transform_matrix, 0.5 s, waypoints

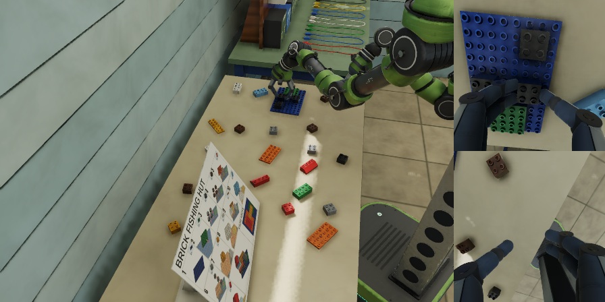R 400 -100 863, 0 0 -100, -49 -87 0, 46, tips 0 -32 145, 12 31 147, -12 31 147. L 682 22 768, -3 -3 -100, 86 51 -4, 27, tips 0 21 144, 12 -23 146, -12 -23 146. Base. Camera -234 1116 1724, 57 -47 -67, -66 -75 -4
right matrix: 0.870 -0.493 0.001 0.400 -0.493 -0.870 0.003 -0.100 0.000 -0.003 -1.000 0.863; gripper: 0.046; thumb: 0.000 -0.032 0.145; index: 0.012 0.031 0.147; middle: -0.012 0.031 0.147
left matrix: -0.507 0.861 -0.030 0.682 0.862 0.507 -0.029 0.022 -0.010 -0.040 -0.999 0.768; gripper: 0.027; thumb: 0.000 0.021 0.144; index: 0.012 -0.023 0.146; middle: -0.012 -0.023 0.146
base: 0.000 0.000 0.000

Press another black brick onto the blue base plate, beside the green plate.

right matrix: 0.870 -0.493 0.001 0.401 -0.493 -0.870 0.003 -0.100 -0.001 -0.003 -1.000 0.864
left matrix: -0.500 0.865 -0.043 0.677 0.866 0.499 -0.026 0.043 -0.001 -0.051 -0.999 0.793; gripper: 0.044; thumb: 0.000 0.030 0.145; index: 0.012 -0.031 0.146; middle: -0.012 -0.031 0.147
base: 0.000 0.001 0.000
